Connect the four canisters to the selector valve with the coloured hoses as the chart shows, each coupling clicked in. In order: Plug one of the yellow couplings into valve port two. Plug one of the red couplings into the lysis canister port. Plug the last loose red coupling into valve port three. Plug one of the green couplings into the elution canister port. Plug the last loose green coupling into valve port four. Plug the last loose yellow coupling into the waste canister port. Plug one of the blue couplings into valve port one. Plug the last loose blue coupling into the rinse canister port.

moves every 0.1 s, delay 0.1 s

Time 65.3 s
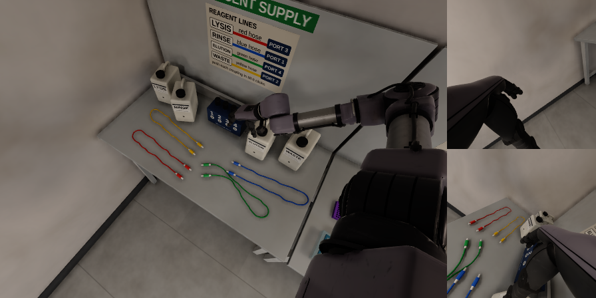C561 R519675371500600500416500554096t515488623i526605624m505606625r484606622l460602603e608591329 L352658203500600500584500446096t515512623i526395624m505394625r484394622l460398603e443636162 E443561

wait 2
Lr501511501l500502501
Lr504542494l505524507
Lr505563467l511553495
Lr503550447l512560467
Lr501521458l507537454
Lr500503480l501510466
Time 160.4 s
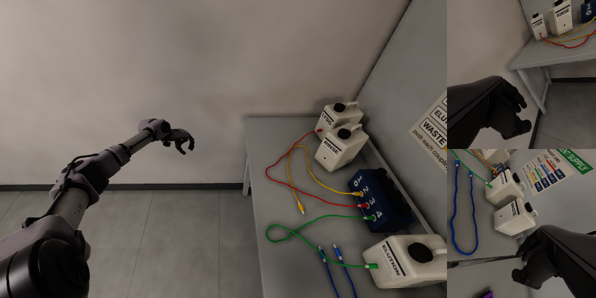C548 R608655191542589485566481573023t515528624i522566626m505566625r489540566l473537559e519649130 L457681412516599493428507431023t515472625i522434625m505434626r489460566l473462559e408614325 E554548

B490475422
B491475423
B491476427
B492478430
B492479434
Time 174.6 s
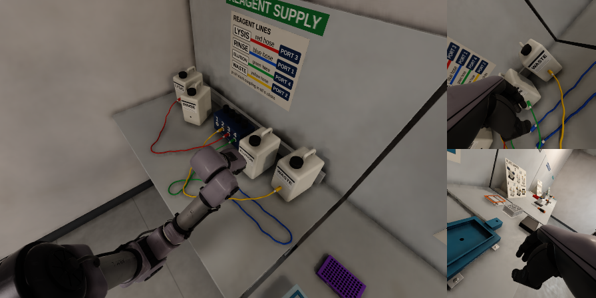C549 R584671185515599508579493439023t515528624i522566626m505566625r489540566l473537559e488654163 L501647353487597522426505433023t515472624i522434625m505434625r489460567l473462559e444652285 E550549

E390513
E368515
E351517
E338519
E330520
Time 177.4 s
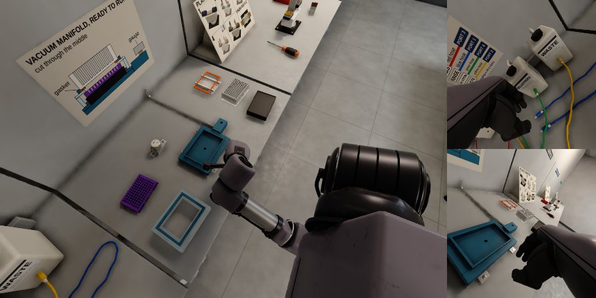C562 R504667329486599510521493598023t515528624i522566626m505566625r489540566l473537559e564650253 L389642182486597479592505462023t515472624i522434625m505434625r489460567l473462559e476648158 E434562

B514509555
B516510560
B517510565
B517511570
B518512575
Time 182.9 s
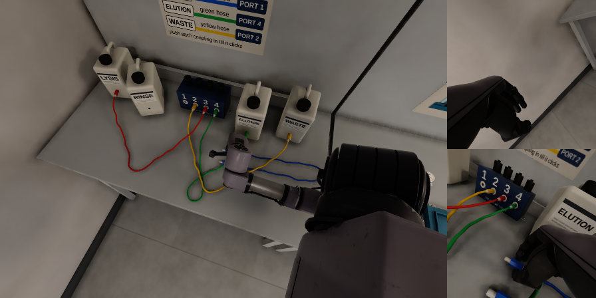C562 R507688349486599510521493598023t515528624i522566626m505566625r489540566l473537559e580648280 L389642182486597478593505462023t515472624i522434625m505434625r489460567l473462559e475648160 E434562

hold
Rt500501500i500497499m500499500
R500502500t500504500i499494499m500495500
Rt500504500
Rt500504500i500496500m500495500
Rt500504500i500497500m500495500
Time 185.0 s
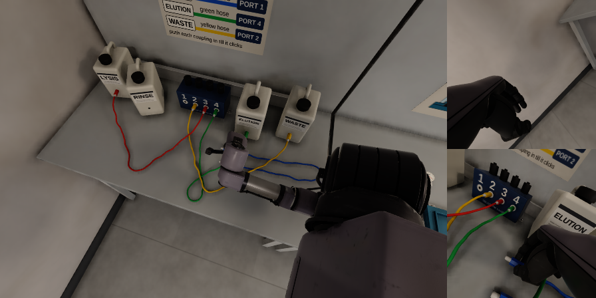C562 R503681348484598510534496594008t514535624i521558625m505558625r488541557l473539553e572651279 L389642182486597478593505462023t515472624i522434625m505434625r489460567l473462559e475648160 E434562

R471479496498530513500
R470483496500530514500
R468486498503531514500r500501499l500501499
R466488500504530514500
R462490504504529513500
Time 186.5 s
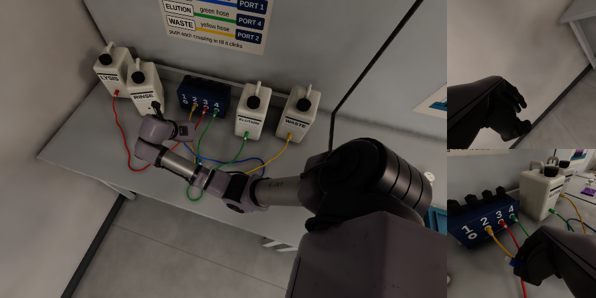C562 R458669362466585541594526523008t514535624i521558625m505558626r488543555l472540551e513643290 L389642182486597478593505462023t515472624i522434625m505434625r489460567l473462559e475648160 E434562

hold
B500496505
B501487518
B503477531
B504474535
B502481525
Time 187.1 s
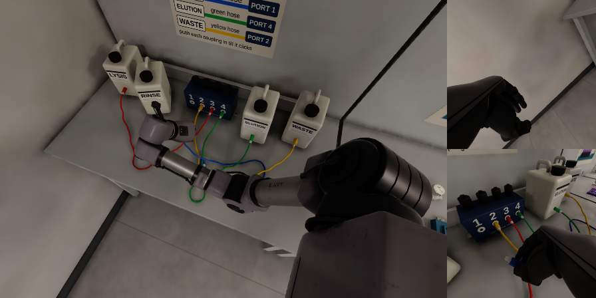C562 R458669362467585541594526523008t514535624i521558625m505558626r488543555l472540551e513643290 L389642182486597479592505462023t515472624i522434625m505434625r489460567l473462559e475648159 E434562

hold
hold
hold
hold
hold
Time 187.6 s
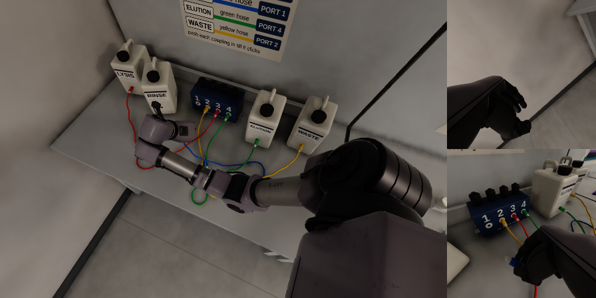C562 R458669362466585541594526523008t514535624i521558625m505558626r488543555l472540551e513643290 L389642182486597478592505462023t515472624i522434625m505434625r489460567l473462559e475648160 E434562

hold
hold
R502502511498503500500
R505505522496507501500
R507506532493513502500
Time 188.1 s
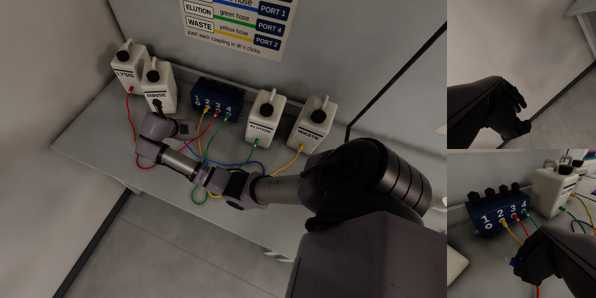C562 R459671367468586540595527518008t514535624i521558625m505558626r488543555l472540551e513642295 L389642182486597478593505462023t515472624i522434625m505434625r489460567l473462559e475648160 E434562

R508508536489517502500
R508508535487521502500
R508508530487522502500
R506506521488520502500
R504504513490516502500
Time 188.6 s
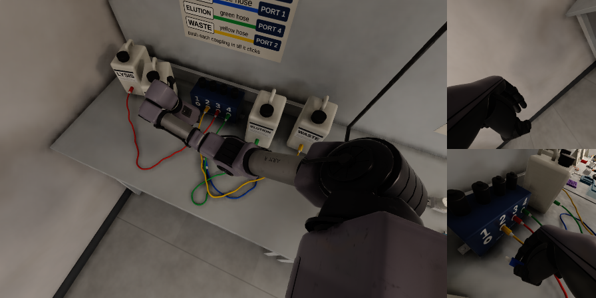C562 R464675383478593530592530475008t514535624i521558625m505558626r488543555l472540551e506627316 L389642182486597478592505462023t515472624i522434625m505434625r489460567l473462559e475648160 E434562

R502503506494510502500
R501502503497505501500
hold
hold
R500499500500500500500
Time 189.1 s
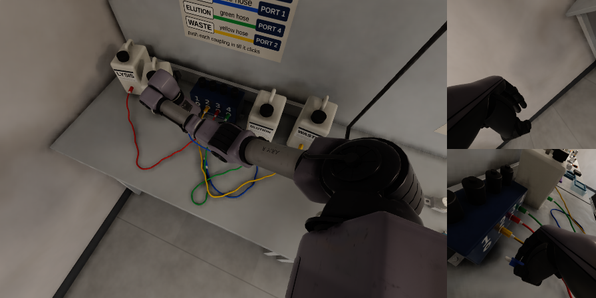C562 R464676385479594527589529464008t514535624i521558625m505558626r488543555l472540551e504623320 L389642182486597478593505462023t515472624i522434625m505434625r489460567l473462559e475648160 E434562

hold
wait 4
R503500508499502500500
R506500516499504500500
R508499519500504500500
R508499517500503500500
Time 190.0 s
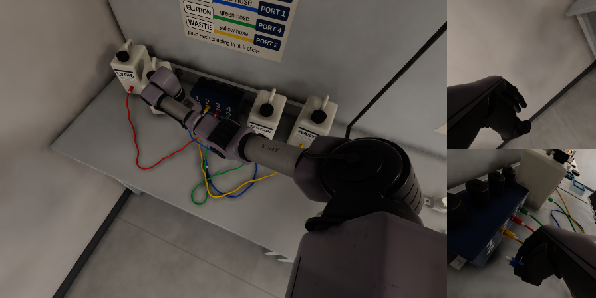C562 R466676389481594527587529461008t514535624i521558625m505558626r488543555l472540551e502618324 L389642182486597478593505462023t515472624i522434625m505434625r489460567l473462559e475648160 E434562

R506500513
R504500510500501500500
R502500506
R502500504
R502500505
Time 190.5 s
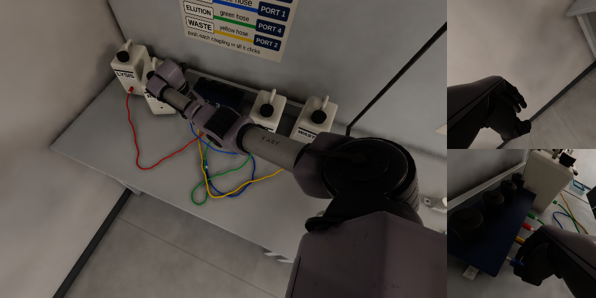C562 R469676395481594527586529459008t514535624i521558625m505558626r488543555l472540551e501613327 L389642182486597478593505462023t515472624i522434625m505434625r489460567l473462559e475648160 E434562

R502499505
R502499504t508538480m500479488
hold
hold
hold
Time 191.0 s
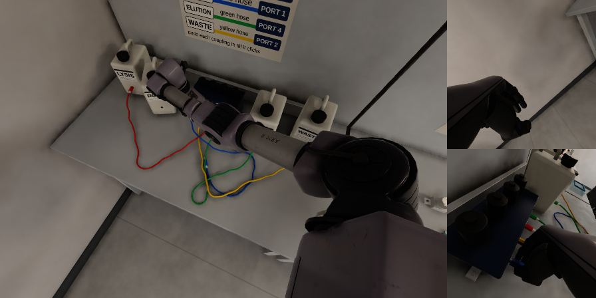C562 R469676396481594527586529459008t513535624i521558625m505559626r488543555l472540551e500611328 L389642182486597478593505462023t515472624i522434625m505434625r489460567l473462559e475648160 E434562

R502500503
R502499504
R503499506
R504499508
R505498509
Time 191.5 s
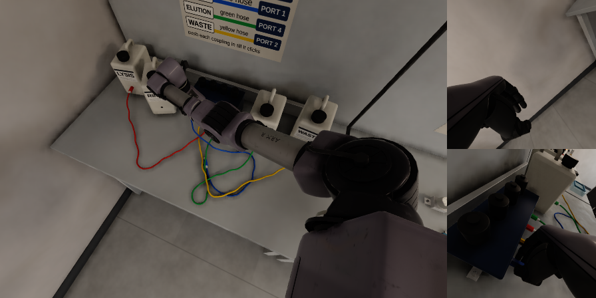C562 R470676397481595526586529459008t513535624i521558625m505559626r488543555l472540551e499609329 L389642181486597478593505462023t515472624i522434625m505434625r489460567l473462559e475648160 E434562

R505497510
R506498511t510538480
R505498510
hold
Rt507538481m500479489
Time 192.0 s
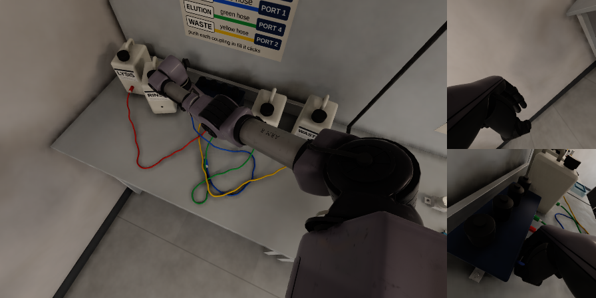C562 R470676399481595526586529458008t513535624i521558625m505559626r488543555l472540551e498605330 L389642181486597478592505462023t515472624i522434625m505434625r489460567l473462559e475648160 E434562

hold
hold
R502499504
R500500499
R499501497
R499501497
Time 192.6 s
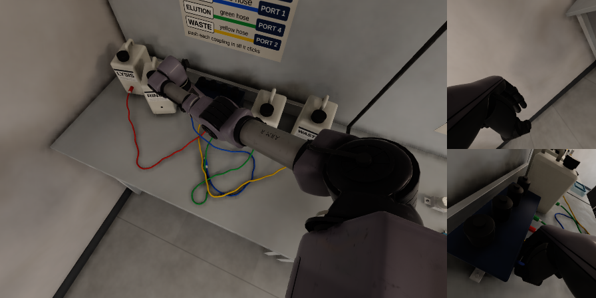C562 R470676398481594527586529459008t513535624i521558625m505559626r488543555l472540551e499609329 L389642182486597478593505462023t515472624i522434625m505434625r489460567l473462559e475648160 E434562

R499501497
hold
hold
R500501499t503520492i499490496m500489495
R500500500t499500500i500499500m500499500
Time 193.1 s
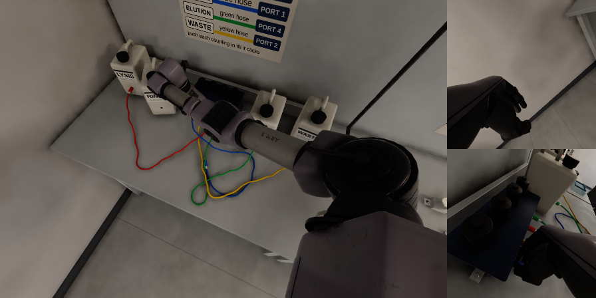C562 R470676398481594527586529459008t513535624i521558625m505559626r488543555l472540551e500610328 L389642182486597478593505462023t515472624i522434625m505434625r489460567l473462559e475648160 E434562

R500500500t500499500i500501500m500501500
R500500500
Rt500500499i500501499m500501499
Ri500501500
Rt500496500i500505500m500505500r500500501
Rt501494500i501506500m500507499r500498505l500499504
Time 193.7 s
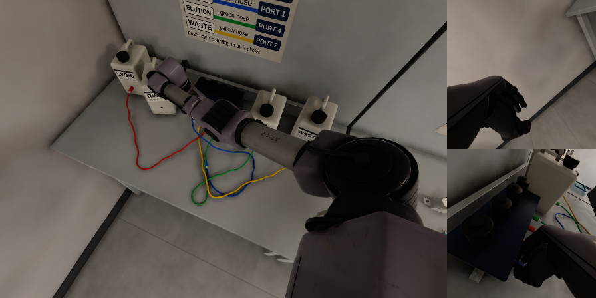C562 R470676398481594527586529459014t513532624i522561625m505561626r488543555l472540551e500609329 L389642182486597478593505462023t515472624i522434625m505434625r489460567l473462559e475648160 E434562

Rt502495500m500507499r500497506l501497505
Rt502498500i500502500m500505499r500498507l501498506
Rm500504500r500499505l500499504
R500496499r500500504l500500503 L501500500500499500500
R497485497m500503501l500500502 L501501500501495500500
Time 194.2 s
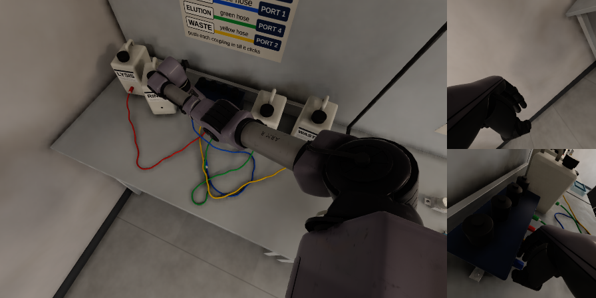C562 R470676398481594527586529459024t515527624i522566625m505567624r489540564l473538558e500610328 L389642182486597478593505463023t515472624i522434625m505434625r489460567l473462559e475648160 E434562

R492472497500499500500m500500501 L501502499502491499500
R486458499501496500500m500497500 L502503498502488499500
R484456502502490500500m500497500 L503505497503486500500
R489470506504479498500 L505507497503485500500
R494486506505471496500 L506508496503485499500
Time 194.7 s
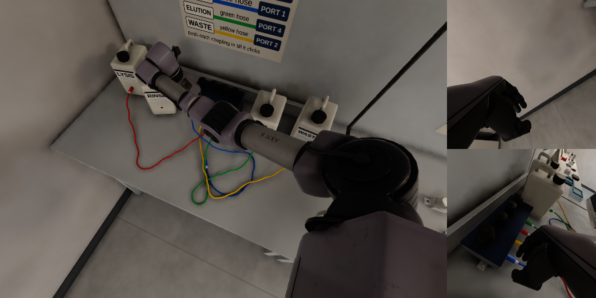C562 R464657398478594527591530470024t515527624i522566625m505566625r489540566l473538559e499611327 L391644181491598481598506483023t515472624i522434625m505434625r489460567l473462559e478649166 E434562

R497496503505469495500 L506508496503485499500
R498499501505468495500 L506508496503485500500
R501502498505467494500 L506508496503485501500
R504504494505468492500 L507509495502485501500
R505506491505469491500 L507509495502485500500
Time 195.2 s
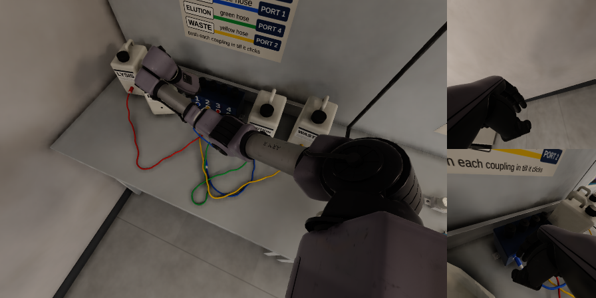C562 R463655398473594521593520530024t515527624i522566625m505566625r489540566l473538559e508625321 L394649179496599485599506512023t515472624i522434625m505434625r489460567l473462559e482651171 E434562

R506507489505469491500 L506508496503485500500
R508508486504469490500 L507509496503485501500
R511509483504469489500 L508510495502486501500
R513509480505470488500 L508510495502486501500
R514509478505470487500 L507509495503485502500
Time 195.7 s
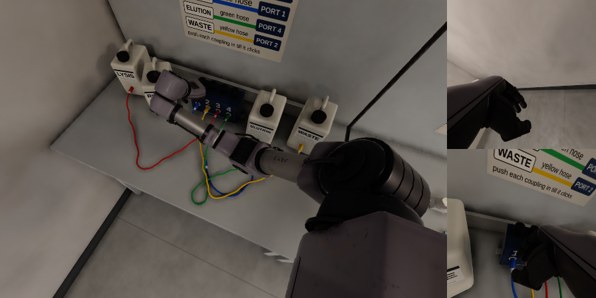C562 R468659390482597515562499579024t515527624i522566625m505566625r489540566l473538559e524639313 L398654176498599489592506539023t515472624i522434625m505434625r489460567l473462559e487652173 E434562

R516509476505470486500 L507509495503485502500
R518509475506471486500 L508509495502486501500
R519509474506472486500 L508509496502486501500
R520508473506472485500 L507509496502486502500
R522506472507472484500 L507510496502485502500
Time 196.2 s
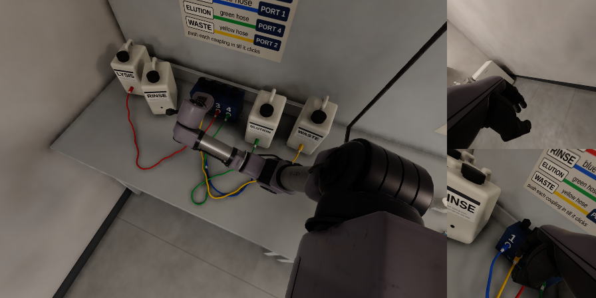C562 R478664377499598521508479597024t515527624i522566625m505566625r489540566l473538559e546649301 L402659174497600494577506563023t515472624i522434625m505434625r489460567l473462559e491652175 E434562

R523506470508473484500 L508510495502485502500
R524505469508474484500 L508509495501486502500
R525503469509474484500 L508509495501486502500
R526502470510474483500 L508509496502486503500
R526501469511475483500 L508509496501486503500
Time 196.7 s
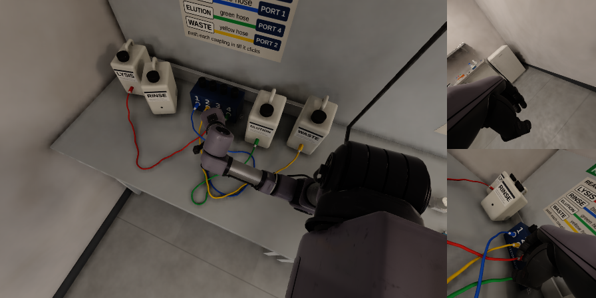C562 R492666361514590541451470582024t515527624i522566625m505566625r489540566l473538559e571650285 L406664171494600496556506583023t515472624i522434625m505434625r489460567l473462559e495653176 E434562

R526499469512476483500 L507510496501486502500
R527497469513476483500 L507509496501486502500
R527495468514476483500 L507509495501486503500
R526493469514477483500 L508509496501486503500
R525491470515478483500 L507508496501486503500
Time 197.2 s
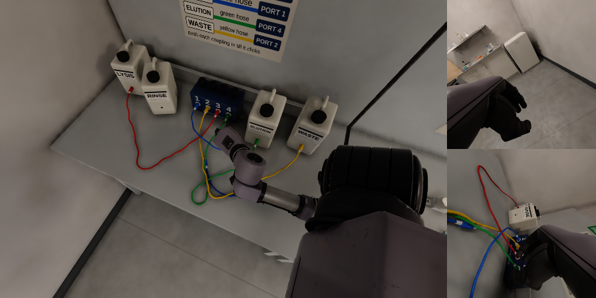C562 R507663344516570569412478543024t515527624i522566625m505566625r489540566l473538559e595641265 L410669169489599497532507595023t515472624i522434625m505434625r489460567l473462559e497653176 E434562

R524487471516479483500 L506508497500486502500
R523483470518479483500 L506508497500486502500
R519481474517480485500 L506507497500487503500
R514480479514484487500 L505505498500488503500
R509482485511488490500 L504504499500491502500
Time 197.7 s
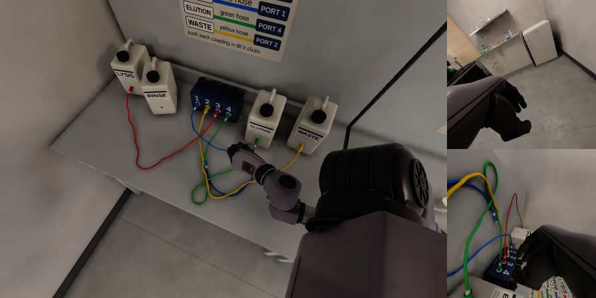C562 R518652329502541591400501502024t515527624i522566625m505566625r489540566l473538559e615621254 L414673167485599494505507600023t515472624i522434625m505434625r489460567l473462559e497653177 E434562

R503488491507493495500 L501502499500495501500
R501494497503497498500
R501498500501499499500 L500501500
hold
hold
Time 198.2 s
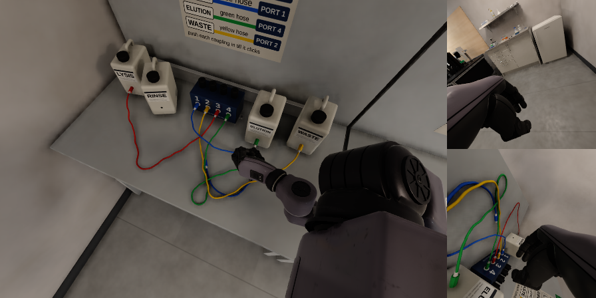C562 R520647326496533594401509493024t515527624i522566625m505566625r489540566l473538559e619616255 L415674166484599493499507600023t515472624i522434625m505434625r489460567l473462559e497653177 E434562

hold
E510500
E529500
E557500
E586500
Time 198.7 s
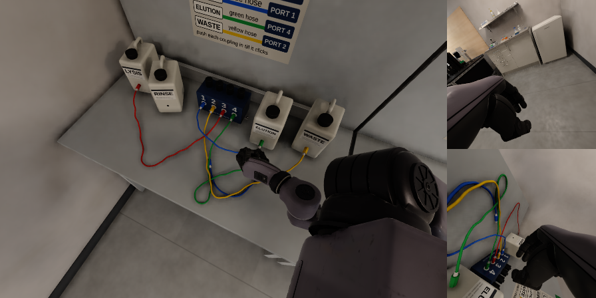C562 R529647324506533594400509503024t515527624i522566625m505566625r489540566l473538559e621616243 L408674176484599495509507599023t515472624i522434625m505434625r489460567l473462559e491653177 E440562

E613500
E636500
E651500
E662500
E664500
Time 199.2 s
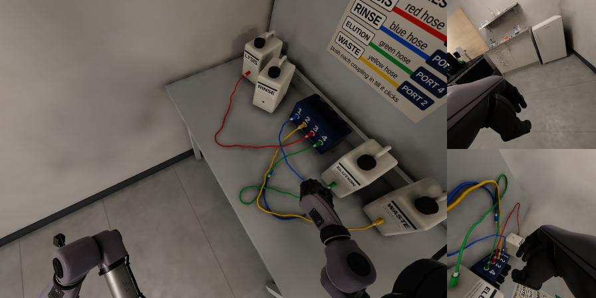C562 R582647281568533566428509569024t515527624i522566625m505566625r489540566l473538559e596616160 L393674252484599507573507568023t515472624i522434625m505434625r489460567l473462559e456653198 E482562

E659500
E648500
E631500
E606500
E577500
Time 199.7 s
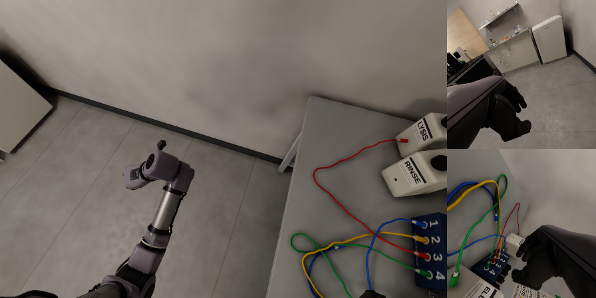C562 R591647210594533499498509600024t515527624i522566625m505566625r489540566l473538559e516616114 L437674323494599516600507496023t515472624i522434625m505434625r489460567l473462559e443653240 E527562

E546500
hold
hold
hold
hold
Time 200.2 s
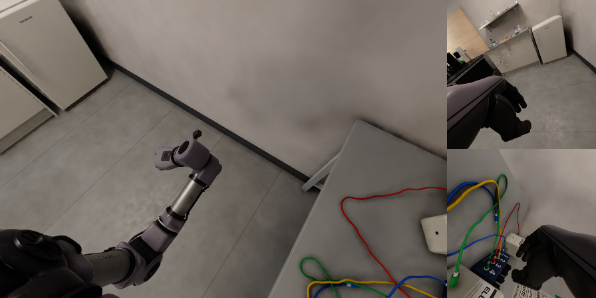C562 R586647195593533484514509599024t515527624i522566625m505566625r489540566l473538559e496616113 L452674332496599517598507480023t515472624i522434625m505434625r489460567l473462559e445653249 E536562

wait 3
B500500496
B500499490
B500497483
B500495475
B500494467
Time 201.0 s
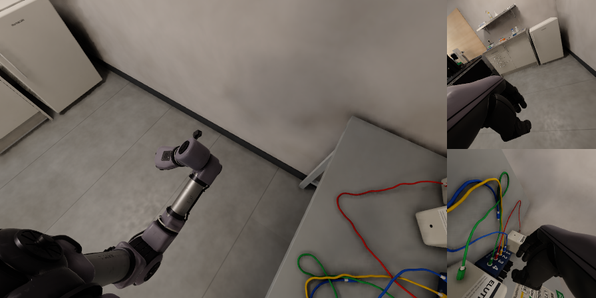C562 R586647195593533484514509599024t515527624i522566625m505566625r489540566l473538559e496616113 L452674332496599517598507480023t515472624i522434625m505434625r489460567l473462559e445653249 E536562

B499494460
B499493454
B499492449
B499491441
B499490436
